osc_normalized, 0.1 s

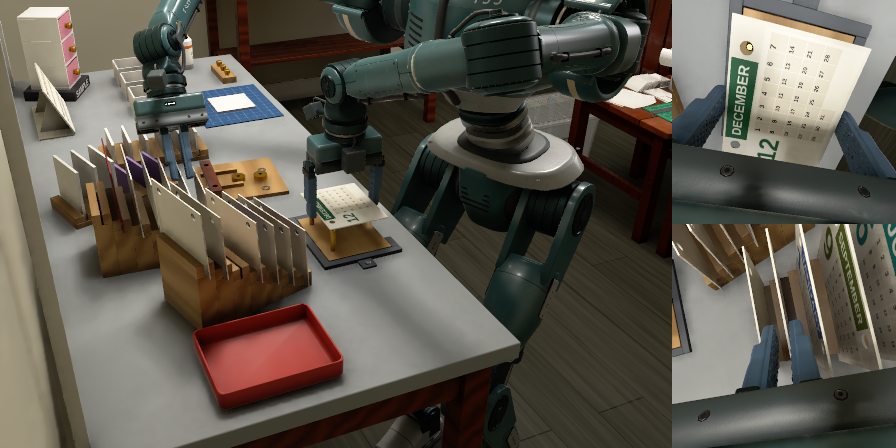R 487 -247 916, 25 51 -82, 89 -45 0, 12. L 316 -53 864, -1 -3 -100, -92 40 0, 99. Base. Camera 1125 682 1464, -63 -59 -51, -68 73 0

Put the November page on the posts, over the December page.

[0.000, 0.000, 0.000, 0.000, 0.000, 0.000, 0.99, 0.001, 0.001, -0.025, 0.000, 0.000, 0.000, -0.70, 0.000, 0.000, 0.000]
